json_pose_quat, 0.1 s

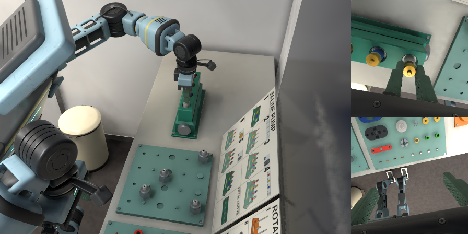R 423 -280 378, 0 0 -100, 0 -100 0, 110. L 546 386 147, 1 0 -100, 0 -100 0, 20. Base. Camera 675 -589 982, -13 71 -69, 99 17 -1
{"right": {"position": [0.423, -0.280, 0.378], "rotation": [0.002, 1.000, -0.001, 0.001], "gripper": 0.110}, "left": {"position": [0.546, 0.386, 0.147], "rotation": [0.002, 1.000, 0.000, 0.004], "gripper": 0.020}, "base": [0.000, 0.000, 0.000]}

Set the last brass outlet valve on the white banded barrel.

{"left": {"position": [0.545, 0.385, 0.139], "rotation": [0.002, 1.000, 0.000, 0.005], "gripper": 0.000}}
